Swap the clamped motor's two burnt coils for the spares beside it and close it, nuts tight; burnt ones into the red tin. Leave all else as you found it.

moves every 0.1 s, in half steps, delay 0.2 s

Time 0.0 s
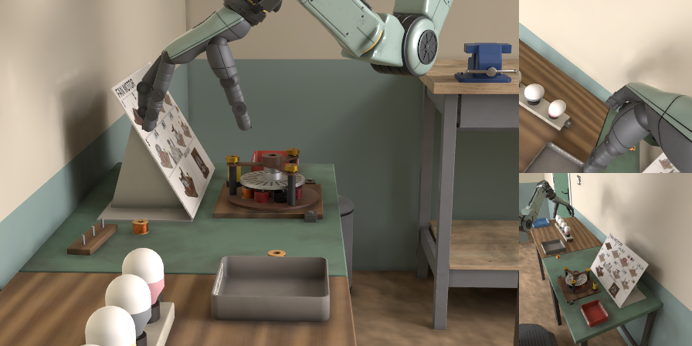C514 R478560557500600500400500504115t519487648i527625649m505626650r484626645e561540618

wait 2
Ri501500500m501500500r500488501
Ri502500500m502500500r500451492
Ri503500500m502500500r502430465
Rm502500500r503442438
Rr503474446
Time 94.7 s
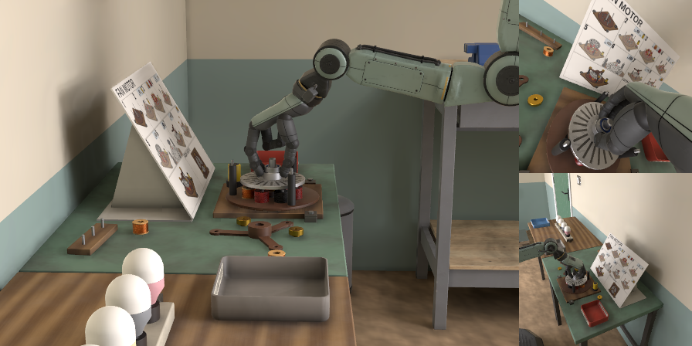C514 R507611688500600500409500540031t520530648i531579650m508580650r487549573e621561663

R500454500t501516496m500491497r500501497
R500444500t501518496i499491498m499490497r500501497
R500442500
R500446498r500502498
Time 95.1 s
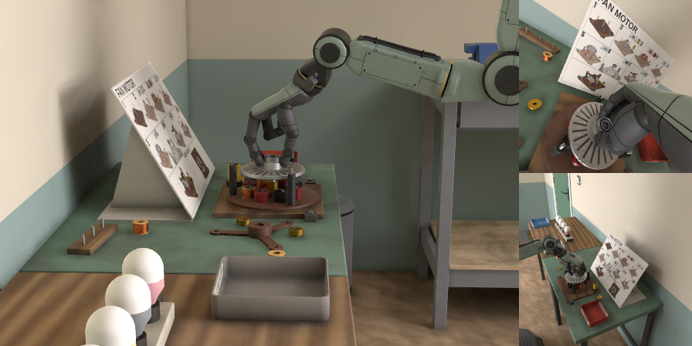C514 R507604688500600500409500540030t520530648i531579650m508580650r487550570e620561663

R496456493500498500500
R492468481500496500500
R482482457500494500500
R473494432500490500500
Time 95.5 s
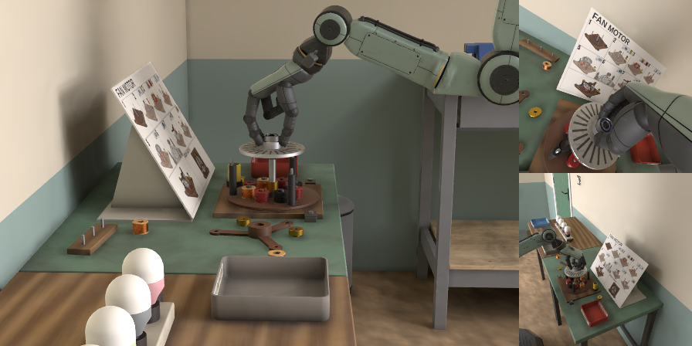C514 R507594687500600500408500539030t520530649i531579650m507580650r487552567e618560664

R461498406500486498500
R452498386498484500500
R449498378498484500500
R450498376498482500500
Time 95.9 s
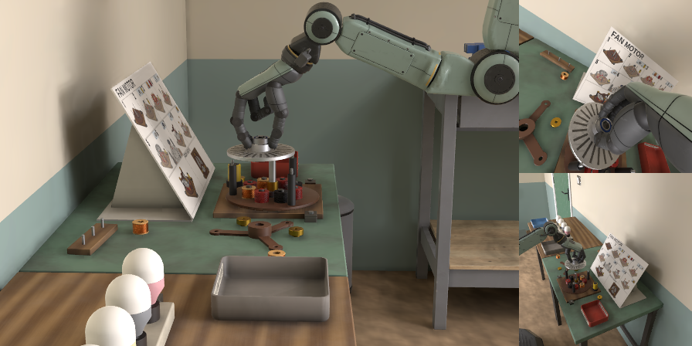C514 R498592666500600500405500530030t520530649i531579650m507580650r487552567e611559662

R450496376500482500500
R450498376498482500500
R451500380498484500500
R453508387498484502500
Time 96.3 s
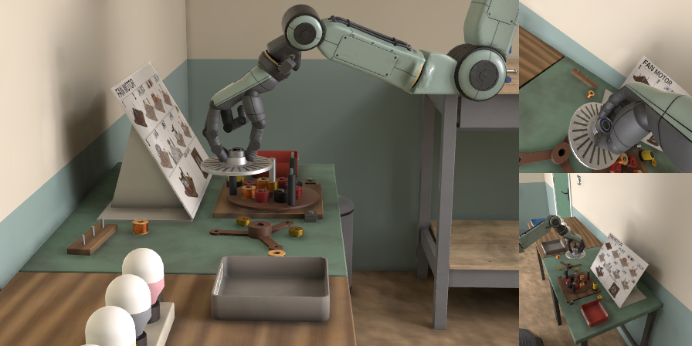C514 R488592642501600501402501519030t520530649i531579650m507580650r487552567e602557657

R458532403498486502500
R468562421498488500500
R481586453
R492598483
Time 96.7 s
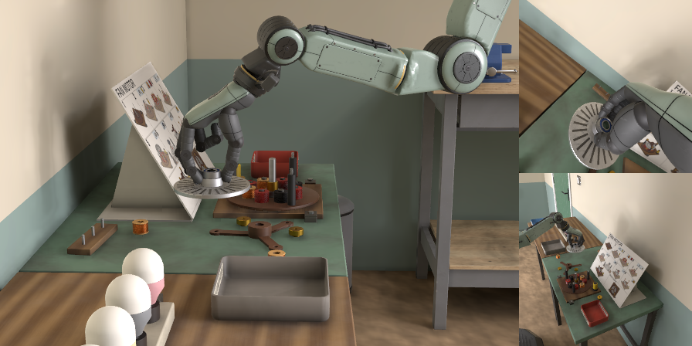C514 R478598618501600501400501508030t520530649i532579650m507580650r487552567e590553649

R500588500
R503566503
R501544506498500502500
R501528504
